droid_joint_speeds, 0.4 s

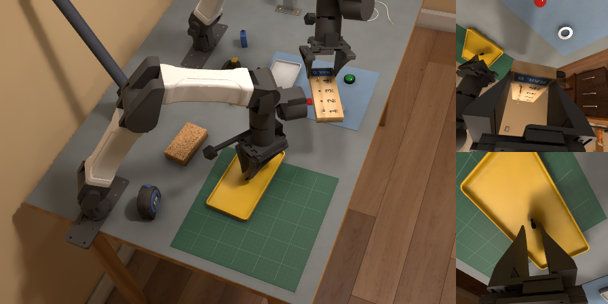R joints 37 39 73 74 94 -24, 375 -100 33, -4 -11 -99, -87 49 -2, 24. L joints 13 30 62 73 63 -46, 468 159 138, 11 -49 -87, 89 44 -14, 59. Camera 755 -713 1071, -34 50 -80, 90 41 -13

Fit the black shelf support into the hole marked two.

[0.00, 0.00, 0.02, -0.06, -0.03, -0.03, 0.78, 0.00, 0.00, 0.00, 0.00, 0.00, 0.00, 0.34]
